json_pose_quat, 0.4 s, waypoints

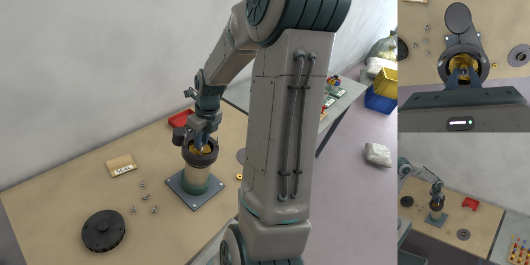R 388 -248 1006, 0 1 -100, -9 -100 -1, 24. Base. Camera 65 210 1529, 45 -61 -65, -75 -66 10
{"arm": {"position": [0.388, -0.248, 1.006], "rotation": [0.003, -0.999, 0.045, -0.001], "gripper": 0.024}, "base": [0.000, 0.000, 0.000]}

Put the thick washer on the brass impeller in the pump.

{"arm": {"position": [0.388, -0.249, 1.006], "rotation": [0.002, -0.999, 0.046, -0.002], "gripper": 0.038}}
